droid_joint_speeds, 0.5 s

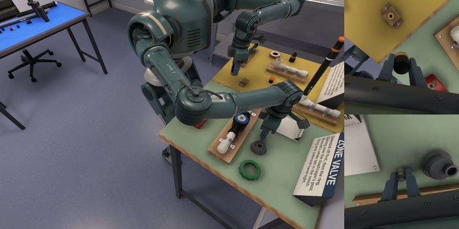R joints 84 27 -94 84 -95 83 -128, 509 -108 21, 0 0 -100, 10 -99 0, 17. L joints 90 25 -85 131 93 -94 142, 276 50 112, 0 0 -100, 59 -81 0, 29. Torso joints 378. Base. Camera 522 -623 638, -44 45 -77, 76 65 -6

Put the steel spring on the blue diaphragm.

[0.15, 0.07, 0.09, 0.13, 0.12, 0.17, 0.05, 0.90, 0.00, 0.00, 0.00, 0.00, 0.00, 0.00, 0.00, 1.00, 0.000, 0.000, 0.000, 0.000]
